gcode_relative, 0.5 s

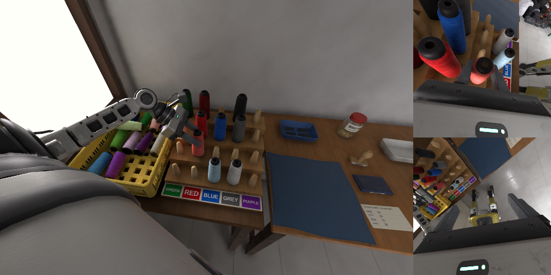R 396 -73 571, 0 0 -100, 0 -100 0, 110. L 400 278 165, 32 -67 -67, -90 -43 0, 40. Base. Head 34 48. Camera 105 44 585, 56 37 -74, 56 -83 0

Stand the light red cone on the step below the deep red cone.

T2 G91 G1 X-0.2 Y0.4 Z-10.5 A0.0 B0.0 C0.0 S53.0
